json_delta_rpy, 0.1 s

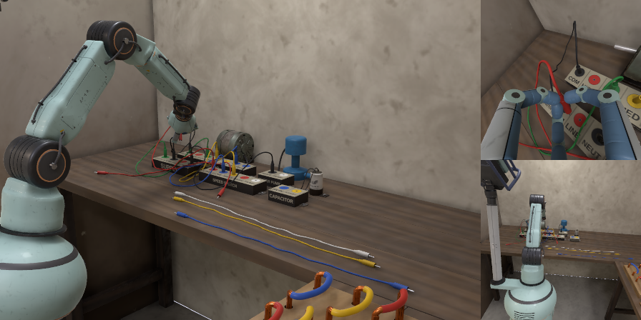R 612 206 130, 45 66 -60, 20 -73 -66, 6, tips 0 -10 130, 11 8 133, -10 -1 131. Base. Camera -681 -1248 560, 72 64 -26, 67 -74 -1

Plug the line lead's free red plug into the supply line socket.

{"arm": {"position": {"x": 1.3, "y": -1.1, "z": -15.7}, "rotation": {"roll": 0.0, "pitch": 0.0, "yaw": -0.2}, "grip": 0.00}}
